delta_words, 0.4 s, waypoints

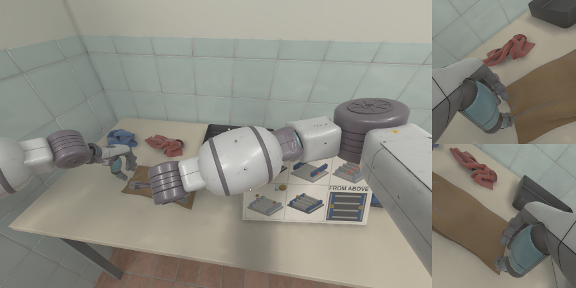R -107 539 358, 0 100 0, 19 0 98, 25, tips 21 35 153, 29 81 155, 6 81 155. L -360 531 456, 0 100 0, -16 0 -99, 28, tips 21 -34 153, 30 -82 155, 6 -82 155. Base. Head 6 40. Camera 589, 0 64 77, 100 0 0

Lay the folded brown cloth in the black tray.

R left 1 up 39 near 4 tipaway 0 open 1t500500500i500500500m500501501 L up 40 near 4 tipaway 0 close 1t500501500i500499500m500500500 B500500500
